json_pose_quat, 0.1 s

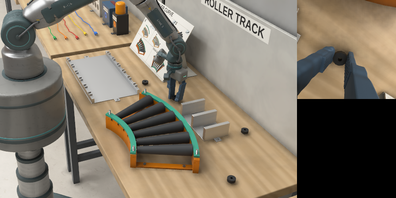R 579 -287 867, -1 1 -100, -6 100 1, 27. Base. Camera -552 -1433 1838, 56 64 -52, 77 -64 3
{"arm": {"position": [0.579, -0.287, 0.867], "rotation": [0.002, 0.032, -0.999, -0.003], "gripper": 0.027}, "base": [0.000, 0.000, 0.000]}

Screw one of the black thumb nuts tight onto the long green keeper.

{"arm": {"position": [0.580, -0.287, 0.904], "rotation": [0.001, 0.032, -0.999, 0.001], "gripper": 0.000}}
